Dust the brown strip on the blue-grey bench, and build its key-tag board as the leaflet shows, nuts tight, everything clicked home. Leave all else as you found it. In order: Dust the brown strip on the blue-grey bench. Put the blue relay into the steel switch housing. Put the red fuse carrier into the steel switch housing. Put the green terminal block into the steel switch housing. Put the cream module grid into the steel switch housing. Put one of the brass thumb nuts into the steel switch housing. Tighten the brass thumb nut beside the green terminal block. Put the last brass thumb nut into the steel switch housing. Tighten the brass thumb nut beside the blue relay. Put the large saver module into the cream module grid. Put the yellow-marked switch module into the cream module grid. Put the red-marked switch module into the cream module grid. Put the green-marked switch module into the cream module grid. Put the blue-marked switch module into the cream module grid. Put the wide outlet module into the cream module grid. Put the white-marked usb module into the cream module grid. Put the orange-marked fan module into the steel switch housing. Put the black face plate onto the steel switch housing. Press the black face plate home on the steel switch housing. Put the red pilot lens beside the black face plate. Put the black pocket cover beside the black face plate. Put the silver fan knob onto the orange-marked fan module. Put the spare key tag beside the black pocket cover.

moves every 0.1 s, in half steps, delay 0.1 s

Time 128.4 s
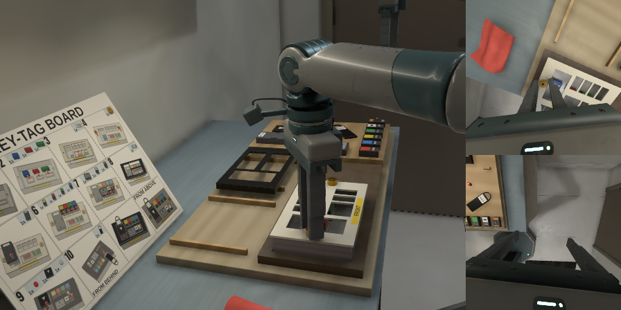C521 R618562614500600500548500588128e691516653 L524595415500600500473500596027e580529352

L502498500500350500500
L502498500500348502500
L502498500500348502500
L502498500500348500500
L502498500500348500500
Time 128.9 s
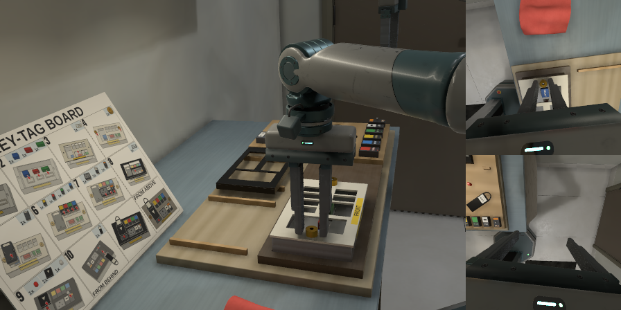C521 R618562614500600500548500588128e691516653 L524595415500600500403500524027e580529352

L502498500500348500500
L502498500500350500500
L502498500500350500500
L502498500500350500500
L502498500500348500500
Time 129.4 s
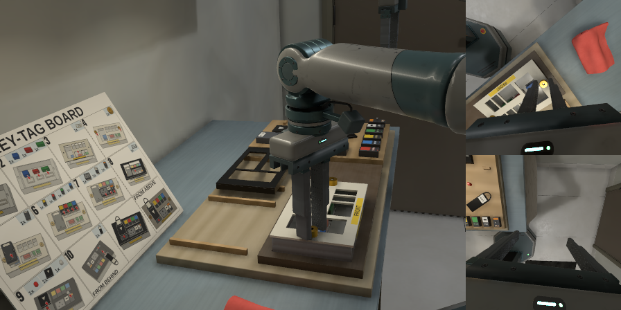C521 R618562614500600500548500588128e691516653 L524595415501600500431500428027e580529352

L502498500500348500500
L502498500498348500500
L502498502498348500500
L502498502498350500500
L502498502500350502500
